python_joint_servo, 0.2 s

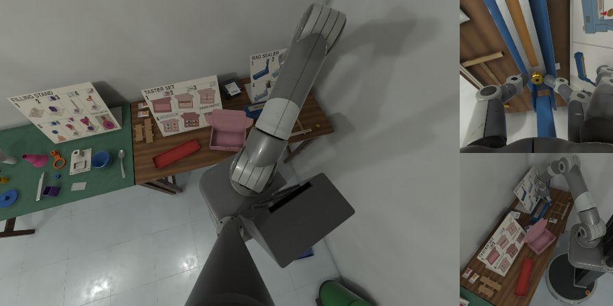R joints 58 53 9 89 -42 44 -6, 408 -520 104, -11 -17 -98, 83 -55 0, 28, tips 0 -26 176, 30 114 165, 0 25 178, -30 111 167. Torso joints 889. Camera -12 128 912, 31 -19 -93, -51 -86 0
arm.servo_j([1.012, 0.924, 0.164, 1.557, -0.740, 0.776, -0.105])
arm.gripper.move(0.028)
arm.move_thumb(0.000, -0.026, 0.176)
arm.move_index(0.030, 0.114, 0.165)
arm.move_middle(0.000, 0.025, 0.178)
arm.move_ring(-0.030, 0.111, 0.167)
torso.move(0.889)

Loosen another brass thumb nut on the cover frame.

arm.servo_j([0.957, 0.958, 0.101, 1.470, -0.658, 0.898, 0.096])
arm.gripper.move(0.014)
arm.move_thumb(0.000, -0.022, 0.175)
arm.move_index(0.030, 0.118, 0.163)
arm.move_middle(0.000, 0.020, 0.176)
arm.move_ring(-0.030, 0.118, 0.163)
